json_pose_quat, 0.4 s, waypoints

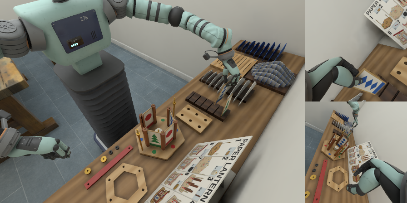R 459 -317 291, 0 0 -100, 64 77 0, 16, tips 13 20 104, 13 60 105, 5 36 62. L 629 356 212, -1 0 -100, -99 12 1, 0, tips 12 -34 104, 17 -45 106, 3 -46 105. Base. Camera 785 -234 689, -51 44 -74, 70 71 -7
{"right": {"position": [0.459, -0.317, 0.291], "rotation": [0.001, -0.342, -0.940, -0.001], "gripper": 0.016, "thumb": [0.013, 0.020, 0.104], "index": [0.013, 0.060, 0.105], "middle": [0.005, 0.036, 0.062]}, "left": {"position": [0.629, 0.356, 0.212], "rotation": [0.004, 0.664, -0.748, -0.002], "gripper": 0.000, "thumb": [0.012, -0.034, 0.104], "index": [0.017, -0.045, 0.106], "middle": [0.003, -0.046, 0.105]}, "base": [0.000, 0.000, 0.000]}

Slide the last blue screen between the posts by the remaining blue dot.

{"right": {"position": [0.460, -0.318, 0.291], "thumb": [0.013, 0.019, 0.105], "index": [0.013, 0.060, 0.106]}, "left": {"position": [0.623, 0.325, 0.264], "rotation": [0.008, 0.542, -0.840, 0.004], "thumb": [0.013, -0.043, 0.101], "index": [0.017, -0.040, 0.103], "middle": [0.003, -0.043, 0.104]}}
